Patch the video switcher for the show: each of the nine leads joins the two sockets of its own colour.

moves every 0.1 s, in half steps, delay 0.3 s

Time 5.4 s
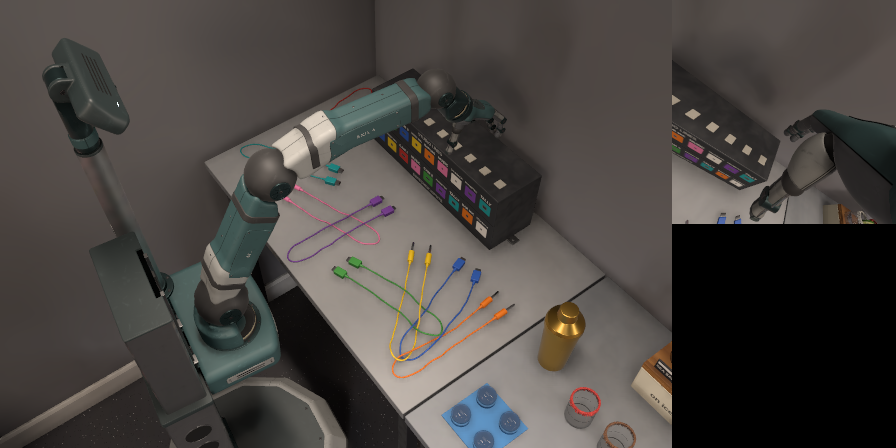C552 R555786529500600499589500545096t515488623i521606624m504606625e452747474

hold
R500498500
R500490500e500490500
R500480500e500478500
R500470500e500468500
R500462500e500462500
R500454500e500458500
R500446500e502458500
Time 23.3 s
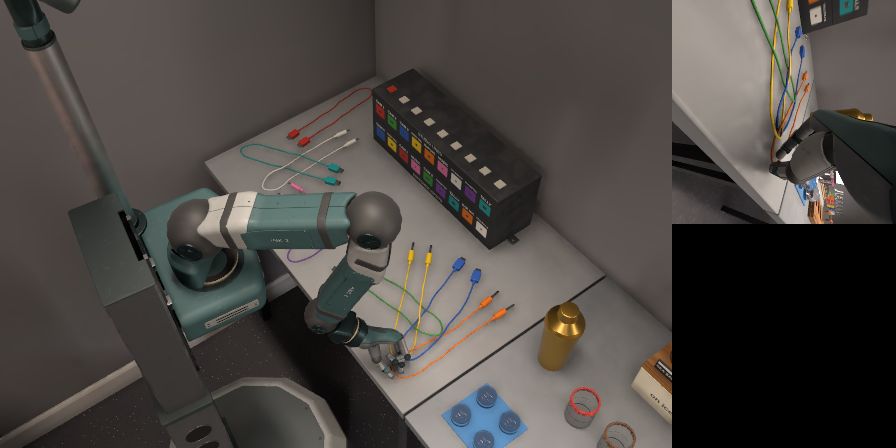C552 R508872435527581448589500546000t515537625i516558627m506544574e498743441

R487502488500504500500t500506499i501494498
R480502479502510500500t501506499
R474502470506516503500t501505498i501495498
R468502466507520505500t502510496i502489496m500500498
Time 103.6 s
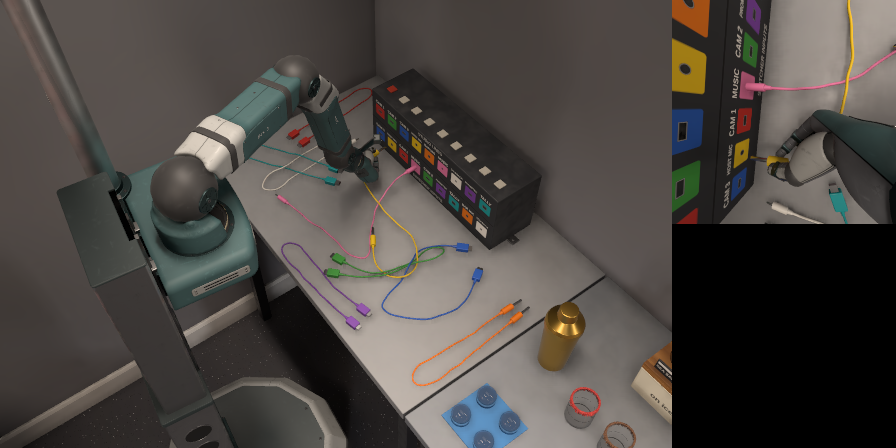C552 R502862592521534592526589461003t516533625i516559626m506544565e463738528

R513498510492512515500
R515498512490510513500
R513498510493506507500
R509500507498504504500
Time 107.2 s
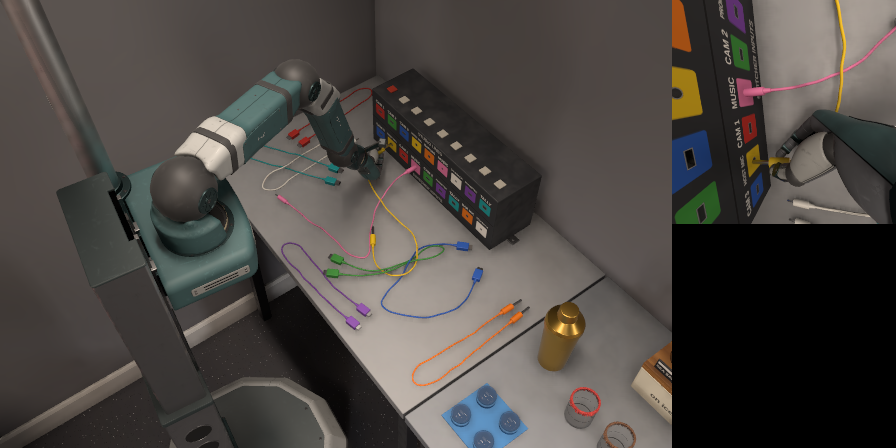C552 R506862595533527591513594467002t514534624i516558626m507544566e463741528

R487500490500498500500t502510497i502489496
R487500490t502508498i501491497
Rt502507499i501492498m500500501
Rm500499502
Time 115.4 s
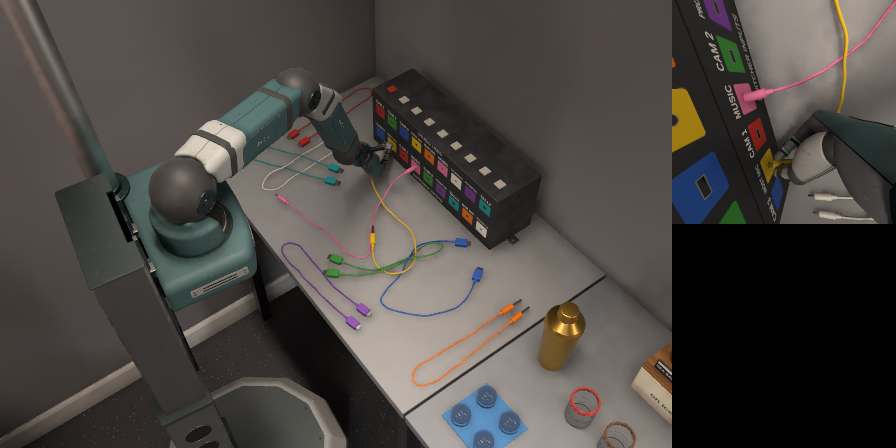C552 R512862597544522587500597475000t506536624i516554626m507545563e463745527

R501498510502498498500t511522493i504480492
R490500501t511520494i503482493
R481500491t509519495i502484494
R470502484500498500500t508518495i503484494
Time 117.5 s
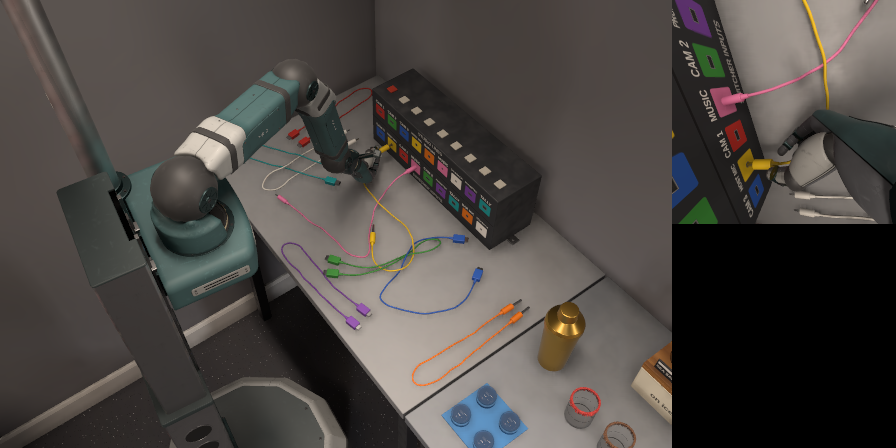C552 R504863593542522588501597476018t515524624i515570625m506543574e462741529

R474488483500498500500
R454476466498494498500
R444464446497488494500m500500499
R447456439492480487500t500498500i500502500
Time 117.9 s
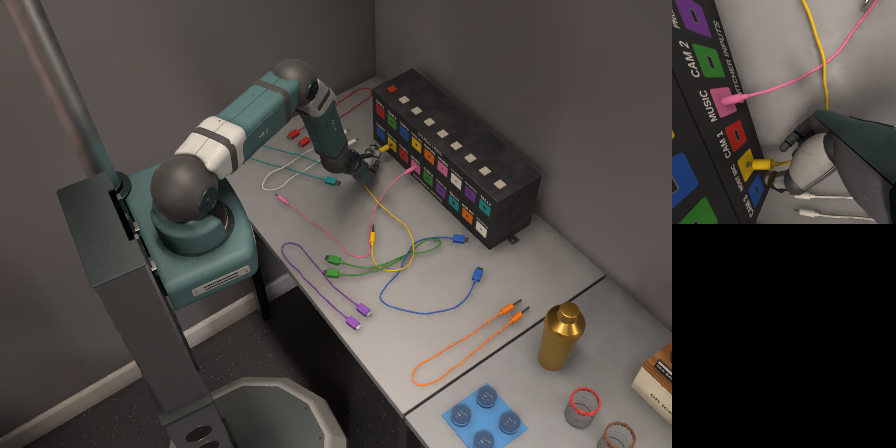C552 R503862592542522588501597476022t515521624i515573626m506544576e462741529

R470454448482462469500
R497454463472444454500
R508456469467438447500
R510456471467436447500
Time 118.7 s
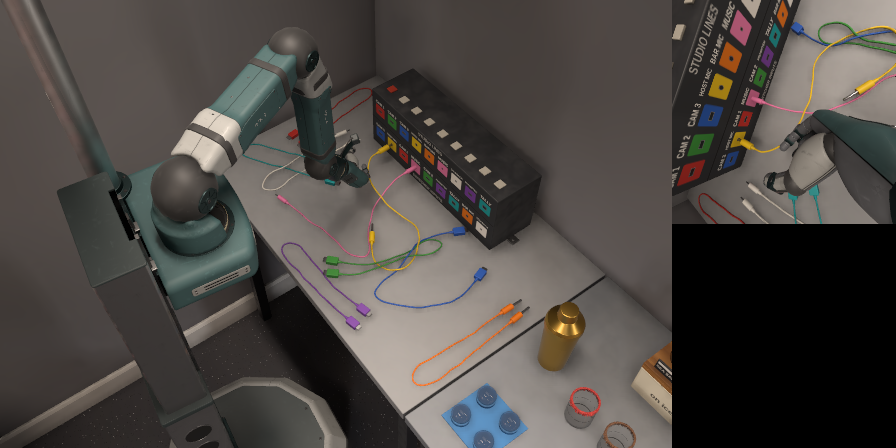C552 R492846575504537593555577467024t515520624i515575626m506544575e464719526

R503454476462432451500
R501454478460430450500
R501454478460430452500
R501454478460430452500
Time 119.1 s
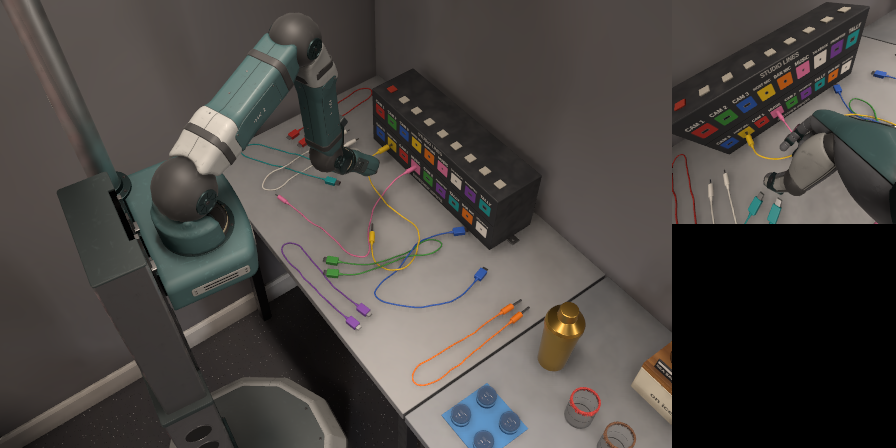C552 R492836567480567571592537490025t515520624i515575626m506544575e466704518

R499454480460428452500
R497458479462430455500
R494468483468442464500
R495478489477458475500
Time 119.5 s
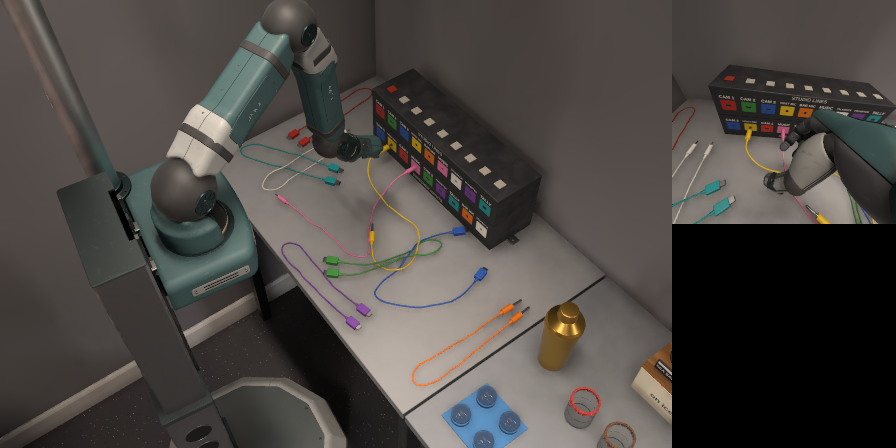C552 R493827561481591536594506534025t515520624i515575626m506544575e464691513

R499488496488478486500
R500496500
hold
hold
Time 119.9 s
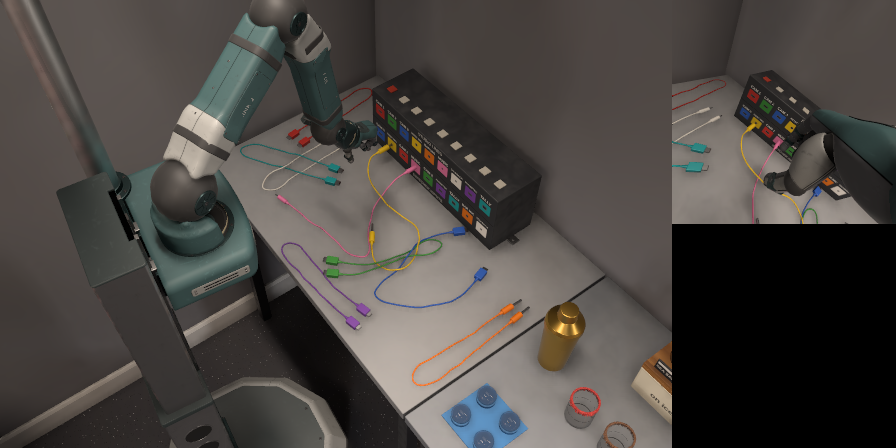C552 R493821556495599511574496567025t515520624i515575626m506544575e461686510

R499514520491478489500t500506500i499495500
R499530542481454475500
R498546560470434466500i500494500
R497556572465420457500t500505500i500494500
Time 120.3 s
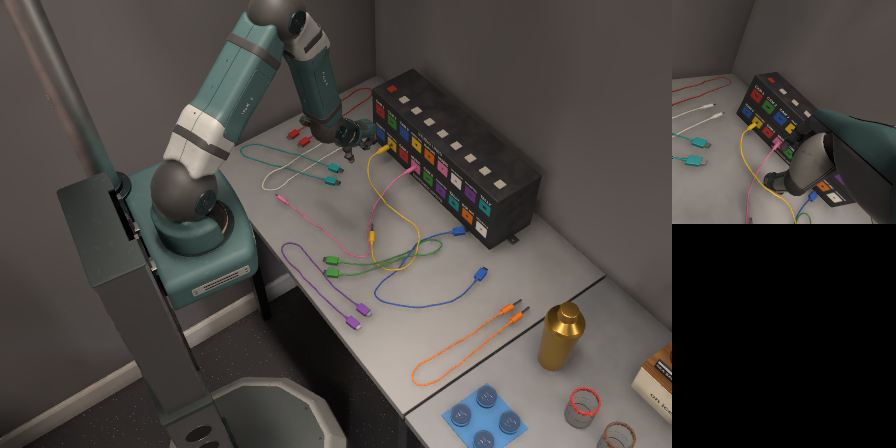C552 R493822558499600508569495572023t515520624i515574626m506544575e461687511

R494562574466414453500t501505499i501494499m500500499
R495562572468414451500t502519495i503480494m500500497
R495562572468414451500t500506498i501492498m500500499
R495562572468414449500t501515495i502484495m500500498
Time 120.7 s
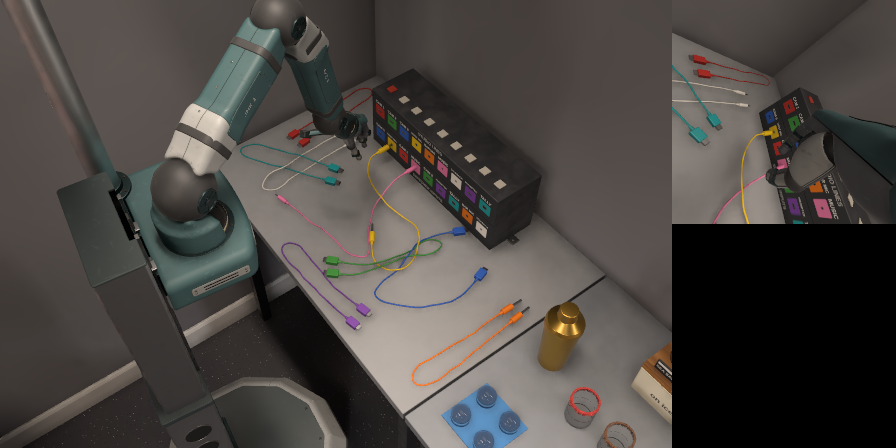C552 R494833571529595491519503598013t515527624i515567626m506544575e459699521

R495562570470414450500t499491503i498510503m500500502
R498562564474422452500
R510554546482448467500
R521542527492476483500i499505501
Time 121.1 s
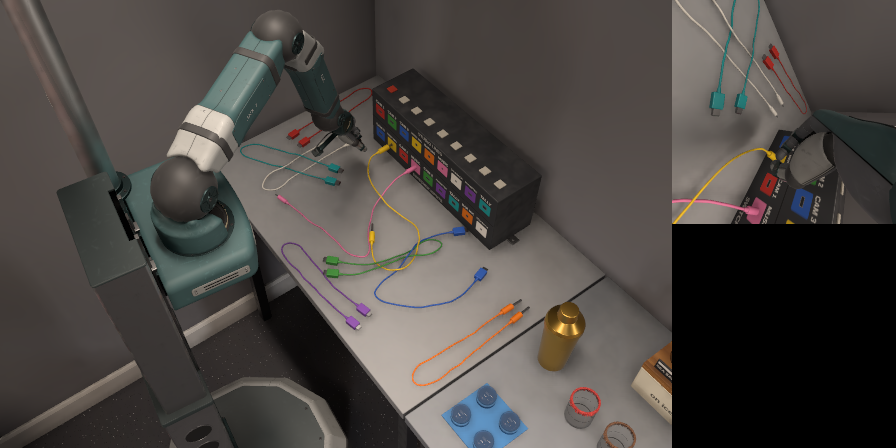C552 R495846587564576501463530588000t516539621i517553622m506544573e456716529

R515522512
R503506504t500499500
hold
R498500500500500500500
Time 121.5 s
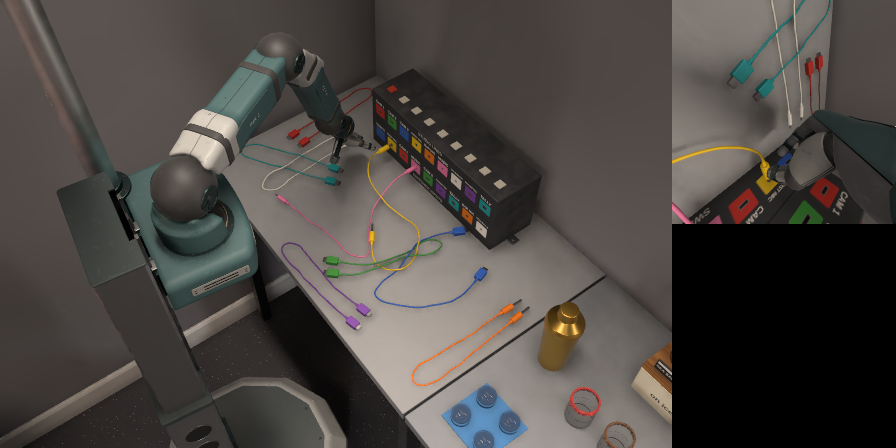C552 R498855594574566512448544573010t515529625i515564625m506544575e456728532

hold
R504506501
R508512501
R510516501500502500500
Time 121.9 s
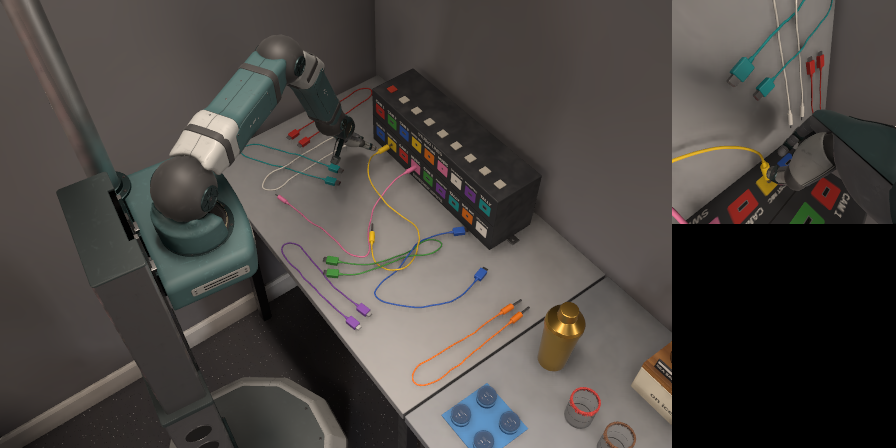C552 R498855595574566513448544573011t515529624i515565625m506544575e456728532

R512518502
R512520502
R512520502500502500500
R510516501
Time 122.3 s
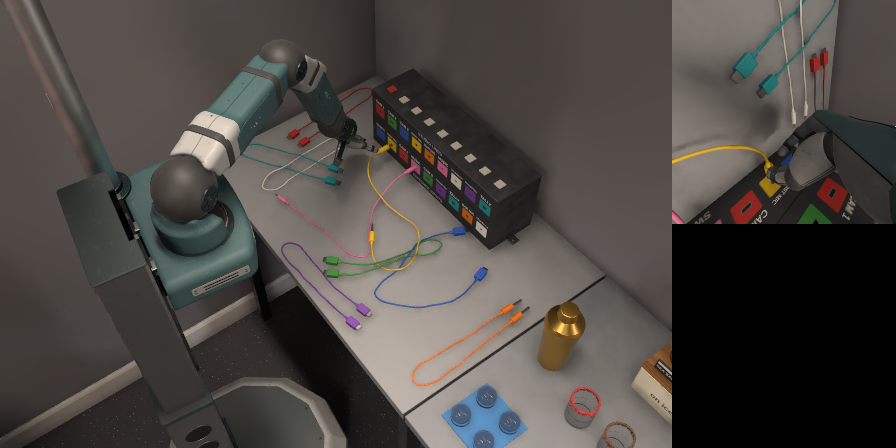C552 R500858595574566512449544574011t515529624i515565625m506544575e457731531

R506510501
R502506500
hold
R500500500
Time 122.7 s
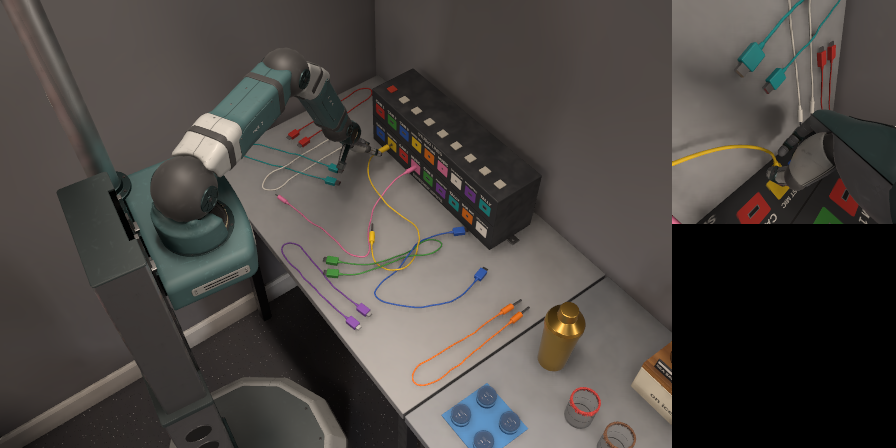C552 R502862595574566511450544574011t515529624i515565625m506544575e458736531

Rt500506500i500496500
hold
Ri501496500
Rt500505500i501495500
Rt500505500
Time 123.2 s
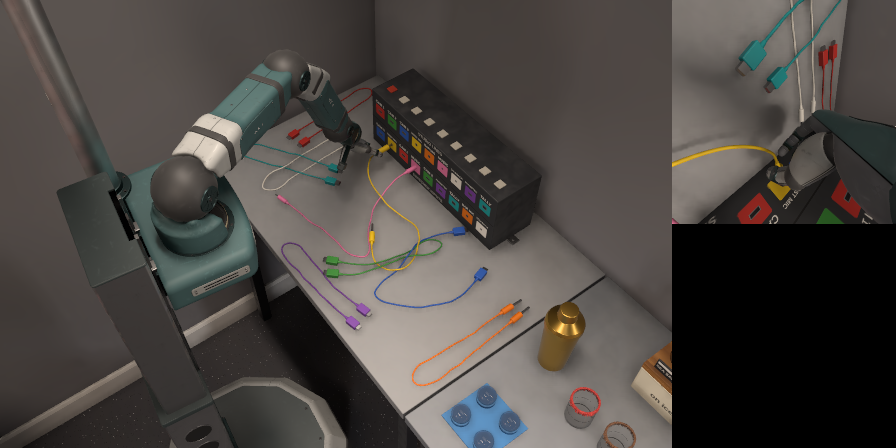C552 R502862595574566511450544574007t515531625i515563625m506544575e458737531

Rt500505500i500496500
Rt500500499i500495500
hold
Rt500499500i501495500
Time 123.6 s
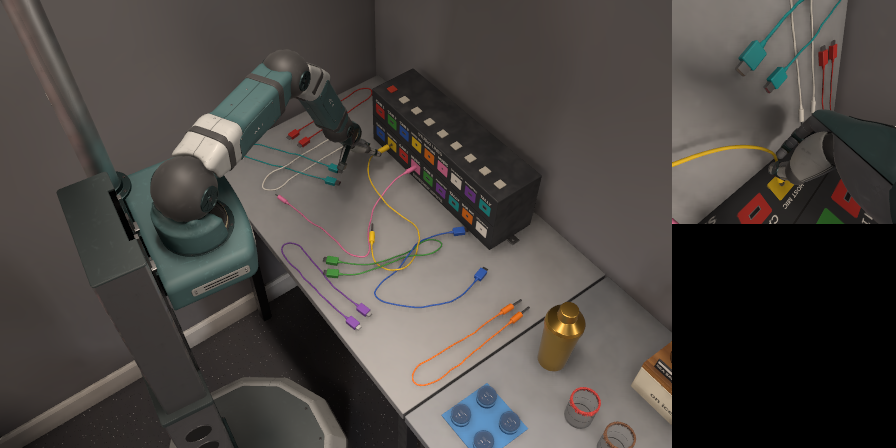C552 R502862595574566511450544574000t515536625i516558625m506544575e458737531

R504500502t500501500i501497500
R508500503t500507498i501494497m500500498
R510498503500502500500t501515496i502487495m500500497
R511498506t501518494i502484493m500500497
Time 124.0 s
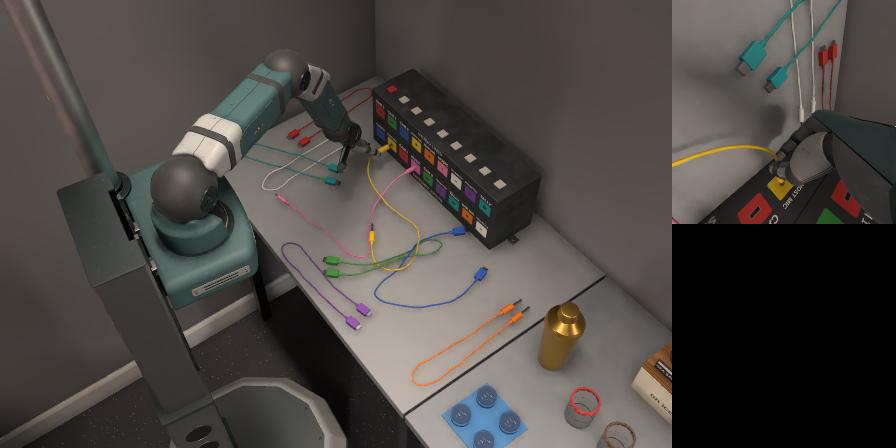C552 R502862596574566511450544574000t515535625i516554626m506544575e458737531

R511498507m500500497
R513498508m500500497
R515498508m500500497
R517498508502502498500m500500497
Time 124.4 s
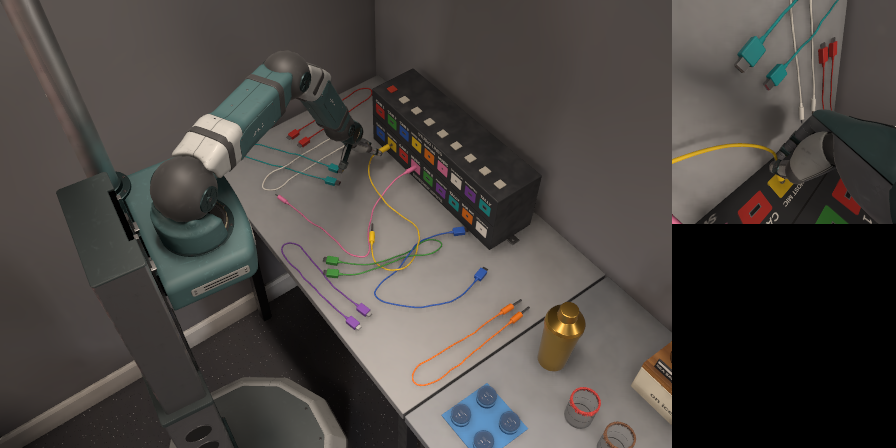C552 R504862596574566510450544575000t516537624i516553625m506544572e458738531

R519496511
R523496511m500500497
R525496511
R525496511502502498500m500500497
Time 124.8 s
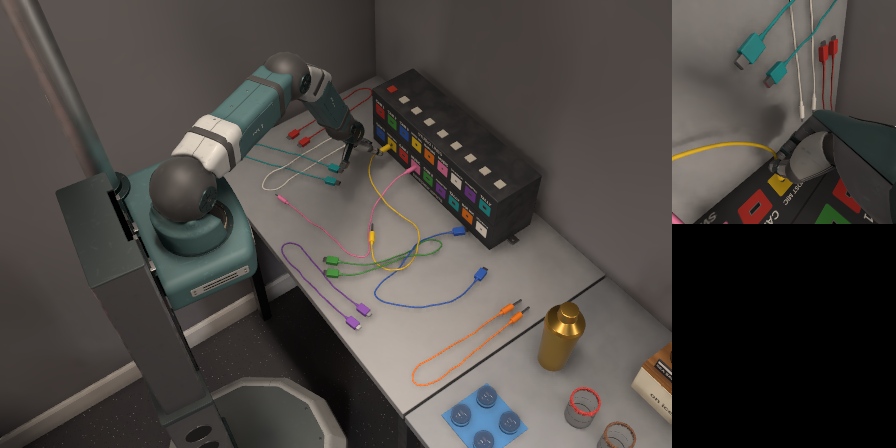C552 R504862596574566510451544575000t517538624i516553626m506544568e459738530

R527496512
Rm500501497
hold
R514498504
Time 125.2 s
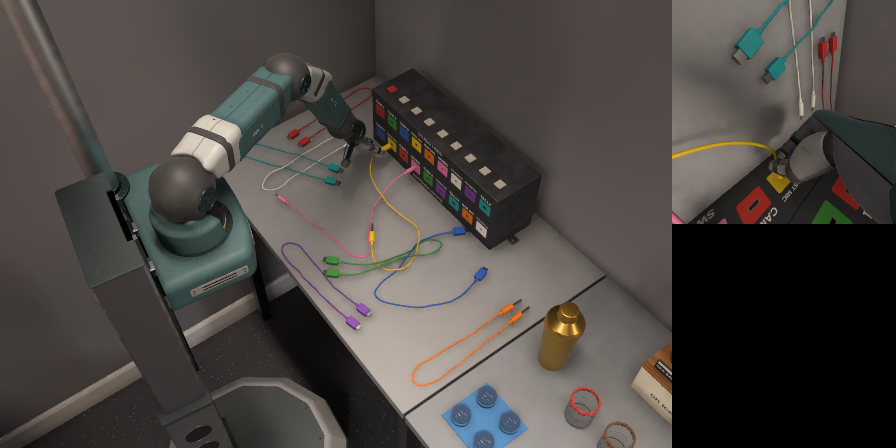C552 R506862597575566510451544575000t517538624i516554626m506544566e459739530

R512498504t500519492i504478490
R506498501500500500500t503532484i507466481m500500501
R500500500t504538478i509460474
R498500498500500500500t502528486i505470483m500500502
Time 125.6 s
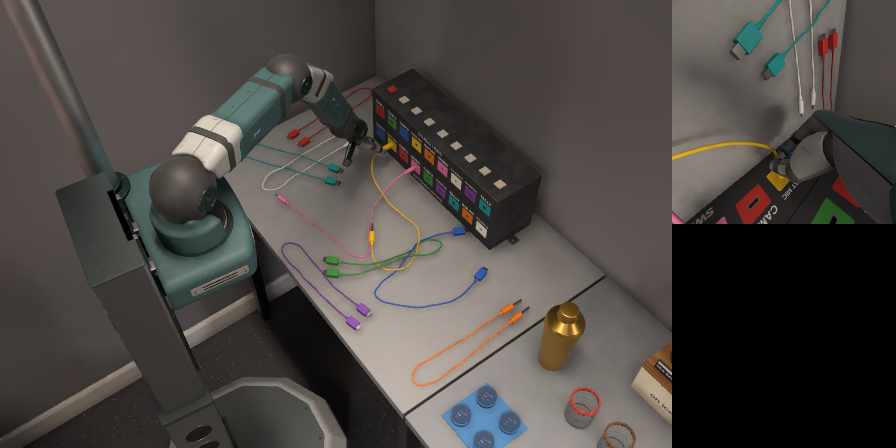C552 R506862597575566510451544575000t517539624i516554626m506545563e459739530

Rt500507496i501493495m500497505
Rt500491500i499509499m500499506
R500498500t500489501i498511500
Rt499488501i498511500m500500503
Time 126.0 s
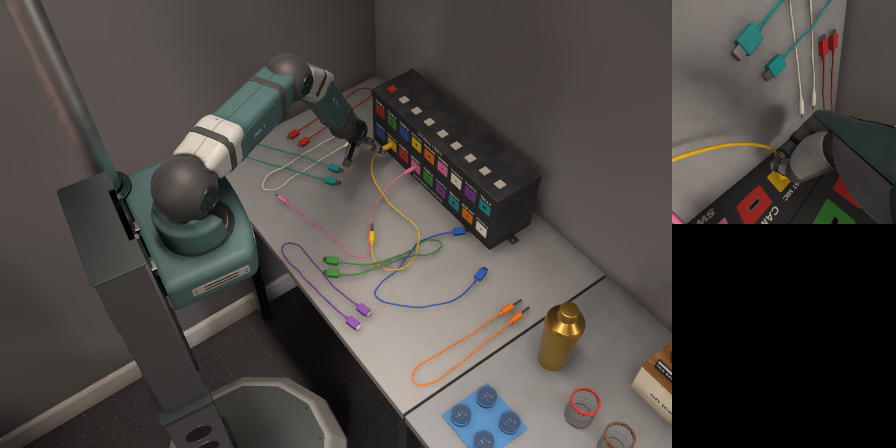C552 R506862597574566509451544575000t516540624i517554626m506545564e459739530

Rt500494501i499506501m500500502
Ri500501500m500500502
R496498498t500501500m500500502
R477484489500498500500t500501500m500500502
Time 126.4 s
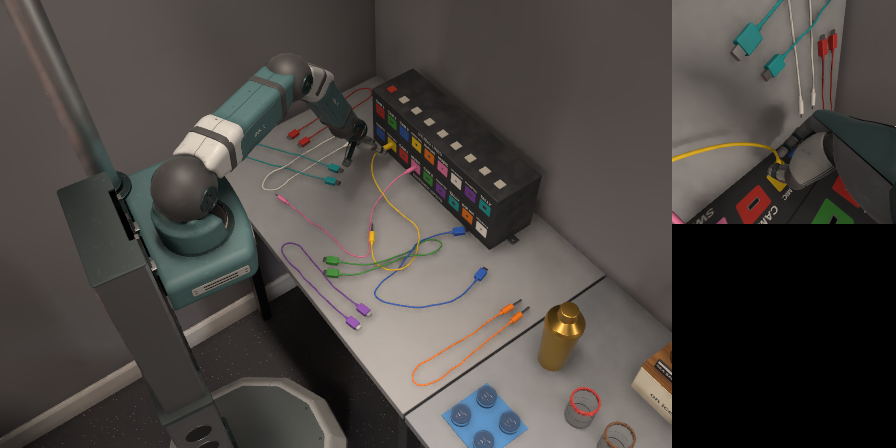C552 R506862597574566510451544575008t515530624i515564625m506544570e459738530

R452470480500494500500i500499500m500500502
R430460467500494502500m500500502
R414460461503498506500t500503500i500496500
R408474482514518520500t501511497i501490497m499500500
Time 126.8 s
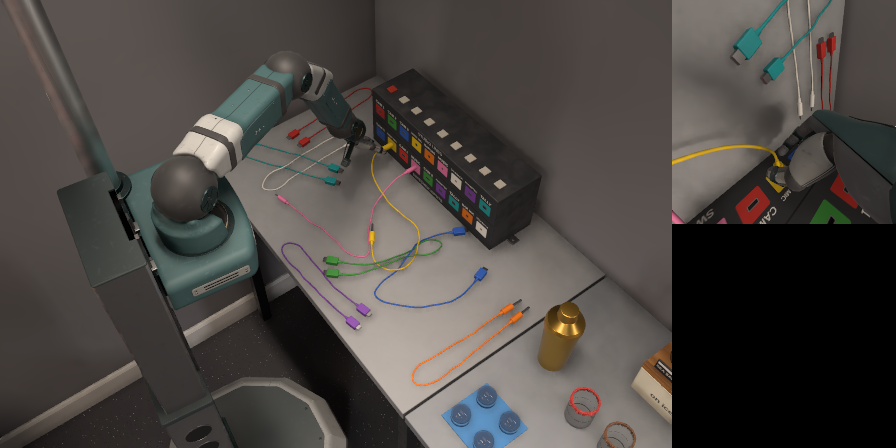C552 R503859596574566511450544574010t515529624i515565625m506543573e457732531

R404492508524538535500t500503500i500497500m500500501
R401504530530554548500t501513496i502488496m500500499
R400510537533560557500t499497502i499503502m500500501
R400512539532560561500t501510497i502490497m500500499
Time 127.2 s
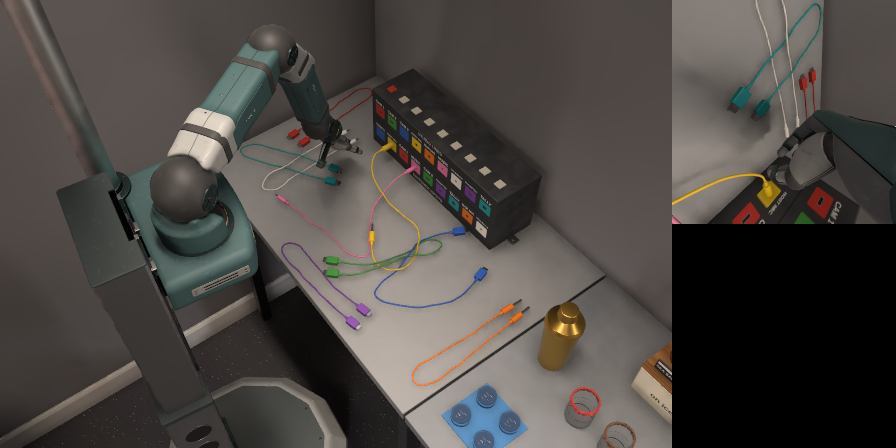C552 R484853591568573511451533581001t516535623i516559624m506543574e450721534

R400512539530560564500t499493502i499507502m500500501
R400512539530560566500
R400514539529558568500
R401516536527556570500
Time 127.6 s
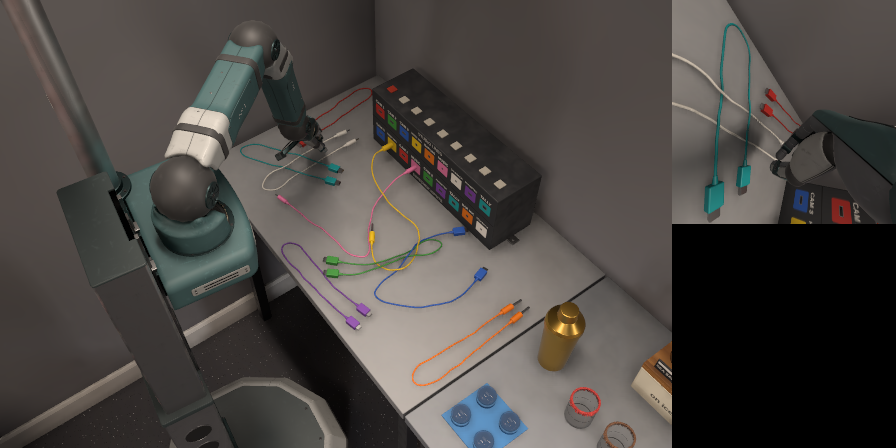C552 R462856598536593507485498599000t516540622i517554623m506543574e441724537

R401518536525554572500
R401518536525552574500
R405518532521550573500
R422516526516540563500
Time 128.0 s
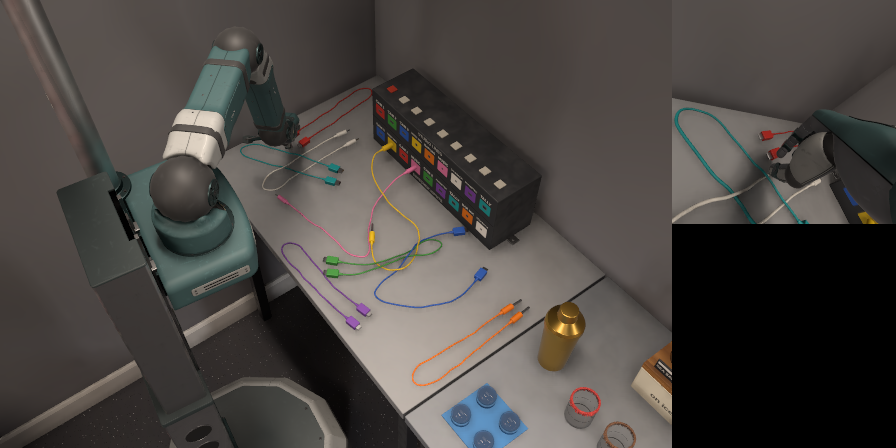C552 R439859607492597521533483593004t515533624i516561625m506543575e431731540

R443512519512528546500
R469506508507514525500
R490500503
hold
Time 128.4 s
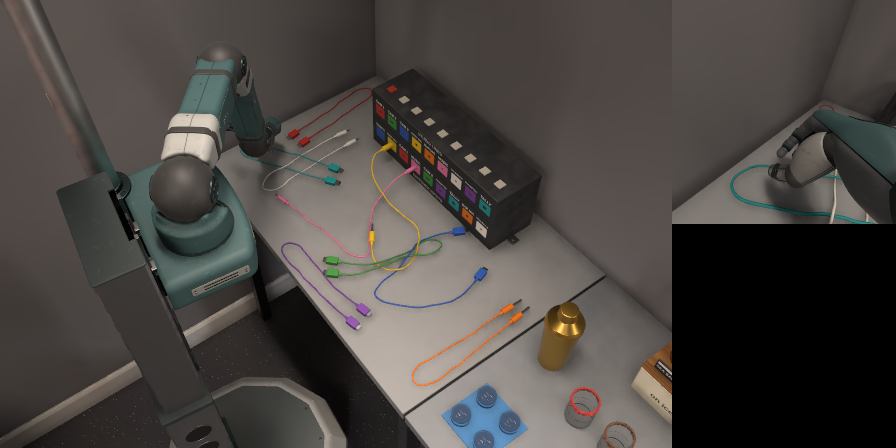C552 R420862614457580541566497575005t515532624i516561625m506543575e423740541

hold
R487510494500498500500
R471520488500496500500
R464528483500494500500
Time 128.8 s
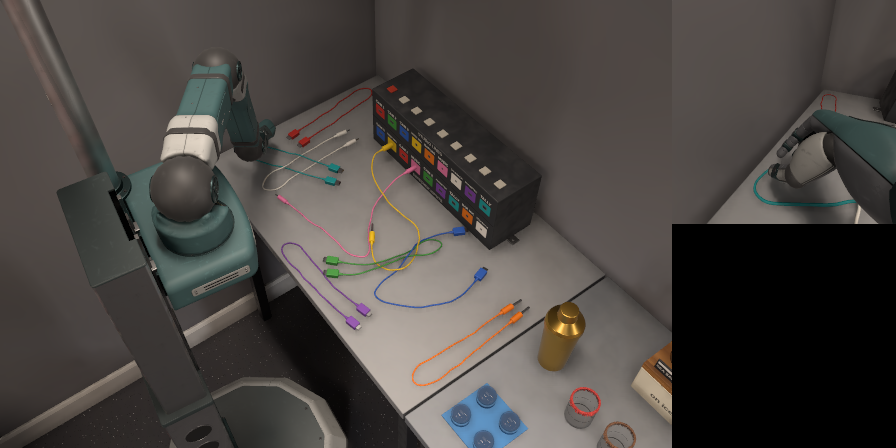C552 R417862615454576545569500572005t515532624i516561625m506543575e422741541

R462532481500492500500
R474532486
R489528494
R491516491500498500500
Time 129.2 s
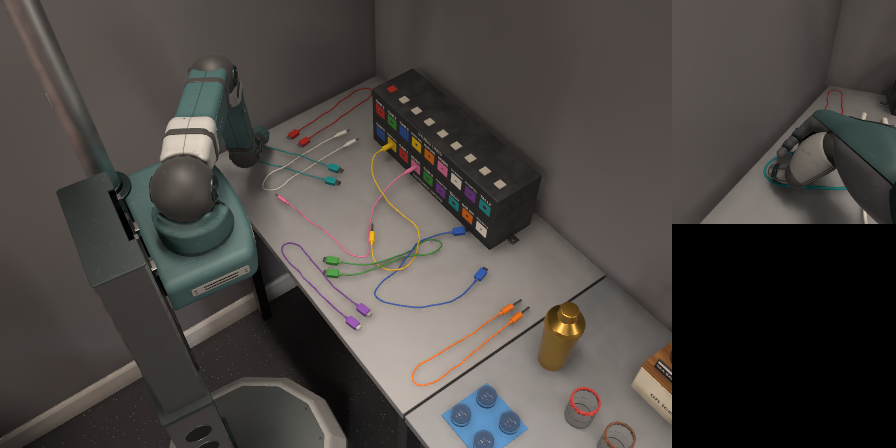C552 R410868612452576543566500575005t515532624i516561625m506543575e418746541

R484506480500496500500
R472502464500494500500
R464500451500492500500
R463500443500492500500
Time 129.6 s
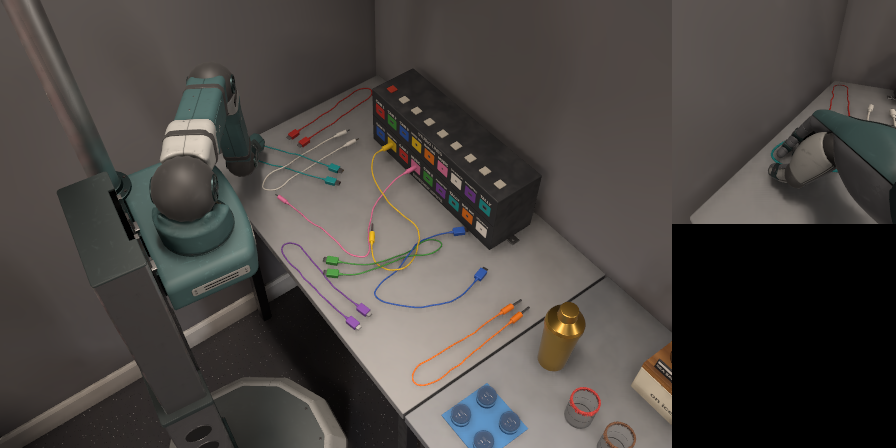C552 R407872609451576542565500576004t516533624i516561625m506543575e416749540

R463500441500492500500t499498501
R470500438500494500500
R474500436500494500500
R476502434500494500500
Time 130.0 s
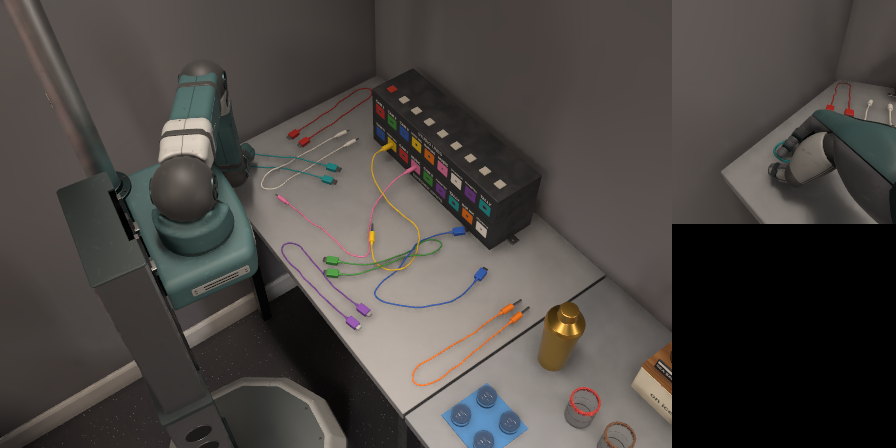C552 R400872598449577539560500580004t516533624i516561625m506543575e412746540

R478502433500494500500t499499500
R481500431500494500500
R482500435t500500499
R486500450498496502500
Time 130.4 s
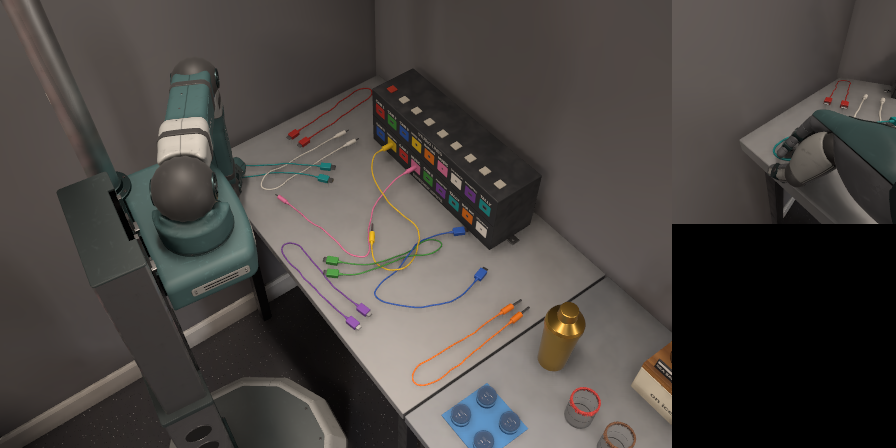C552 R396872586447577537557500582005t515532625i516561625m506543575e409746540

R490500466t500501500
R497500490
R503500504500500500500
R503500508
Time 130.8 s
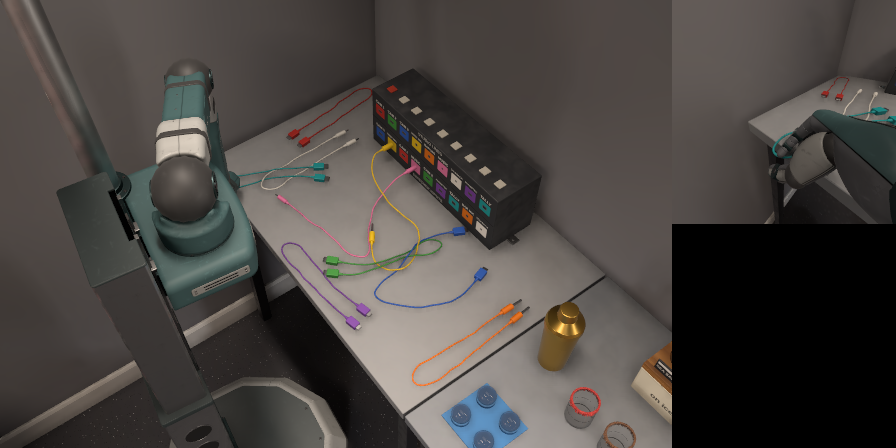C552 R393872573446577535555500584005t515532624i516562625m506543575e406746540

hold
hold
hold
R501490504
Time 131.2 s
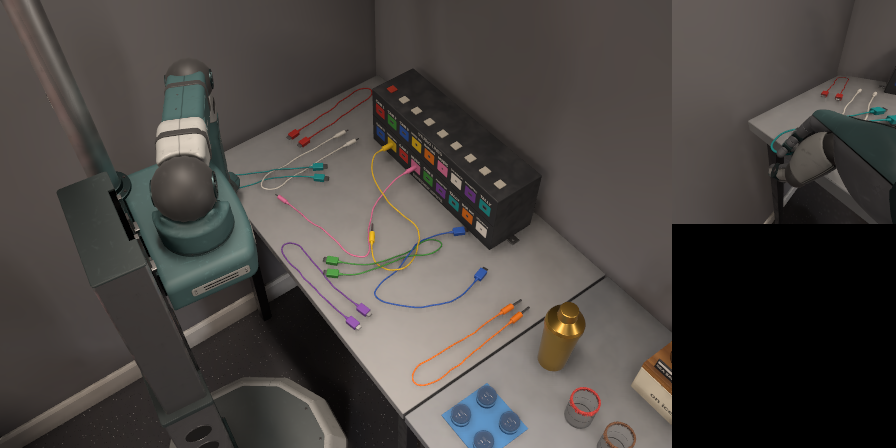C552 R393872574446577535555500584005t515532625i516561625m506543575e406746540

R503484508500502500500
R506488519
R507494525500502500500
R507504521500502500500
R505512511
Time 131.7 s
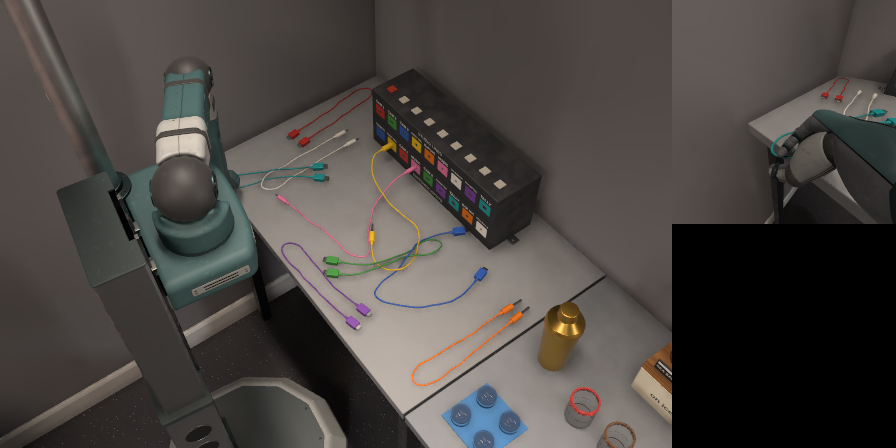C552 R393870575446577535555501583005t515532625i516561625m506543575e407744540

R501512504
R498508500
R493508495500498500500
R489510493
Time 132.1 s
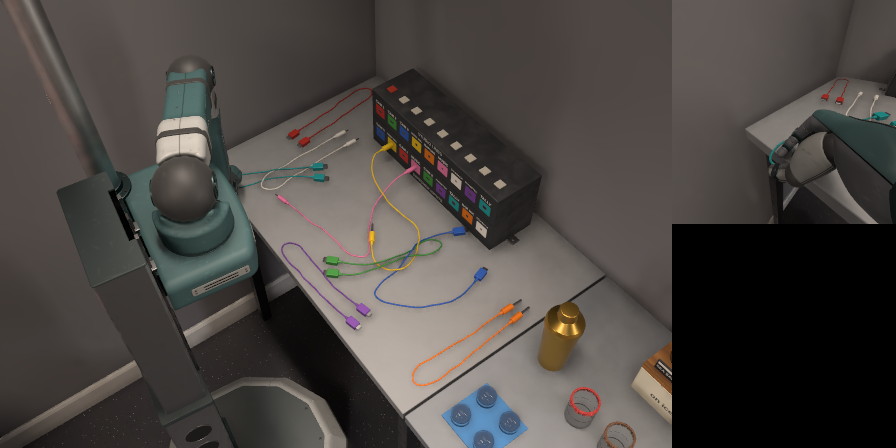C552 R394871579447577536556500583005t515532625i516561625m506543575e408745540

R489508494500498500500
R488506496500498500500
hold
R498500498
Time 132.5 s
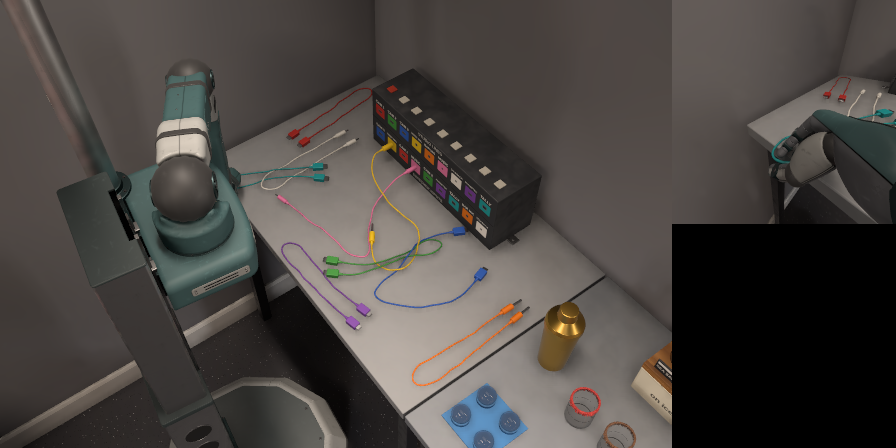C552 R393873578446577535555501583005t515532625i516561625m506543575e406747540

Rt500505500i500496500
hold
Rt500506500i500496500
Rt500505500i501496500
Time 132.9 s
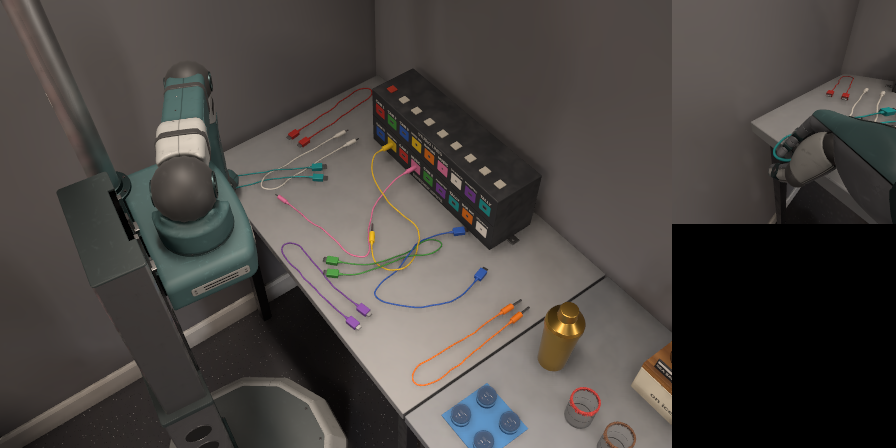C552 R391874578446577535554501584005t515533625i516561625m506543575e406747540

Rt500505500i501496500
Rt500505500i501495500
Rt500506500i500495500
Rt500506499i501494499
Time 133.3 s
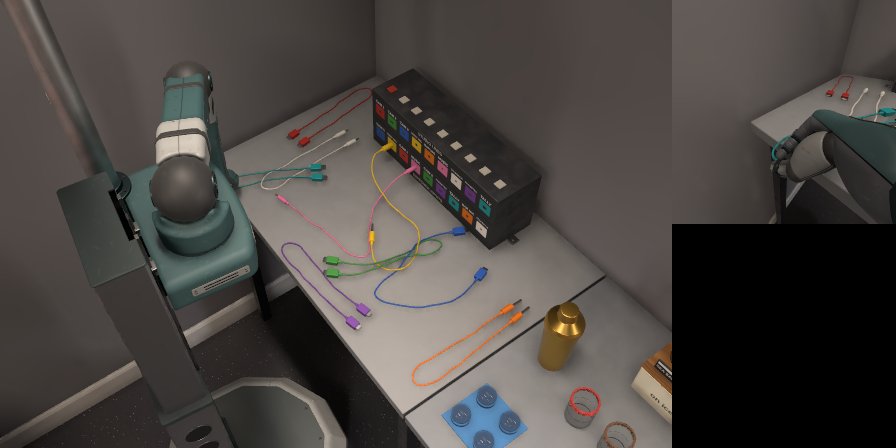C552 R391874578446577535554501584000t515539625i516557625m506543575e406747540

Rt500507499i501493498
Rt500505499i501495499
Rt500508497i501491497m500500498
Rt501511496i502488496m500500497
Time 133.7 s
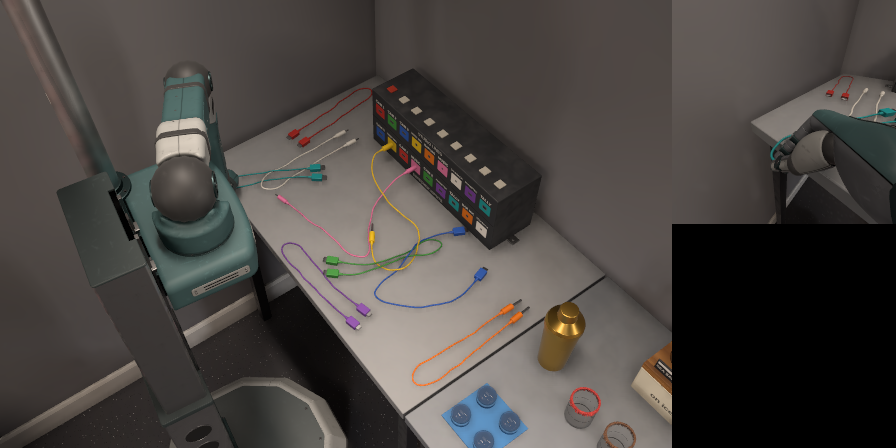C552 R391874578446577535554501584000t515541626i516555626m506543575e406747540

R500490500m500500497
R506462499500502502500m500500497
R516434500499508506500m500500497
R528410502498518514500m500500497
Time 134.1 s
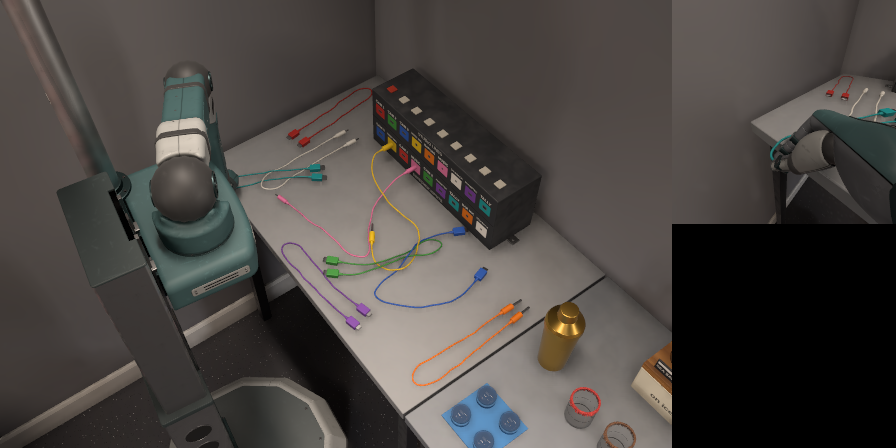C552 R391874578446577535554501584000t515541626i516554626m506543573e406747540

R532414502500520516500m500500497
R520452501501512510500m500500497
R504488499m500500497
Rm500500497
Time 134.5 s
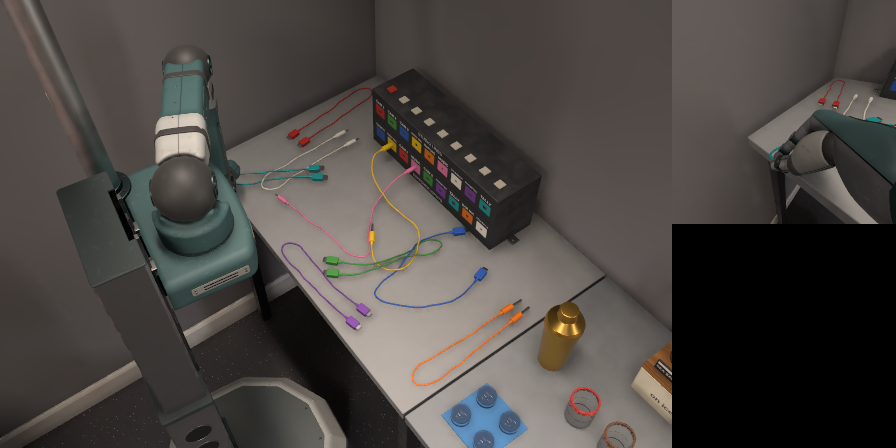C552 R396858578444573539562505579000t516541626i517553626m506544569e409731541

Rm500501498
hold
R514472500499508506500
R536430503498520516500
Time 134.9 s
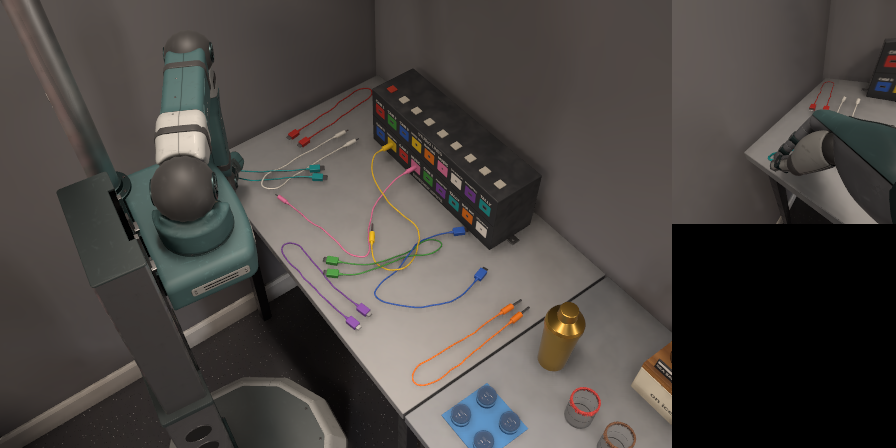C552 R397854578443571541564507577000t516541626i517553626m506544565e410729541

R554406503499530522500
R562404502499532524500
R570408505499534522500
R578414508501534520500
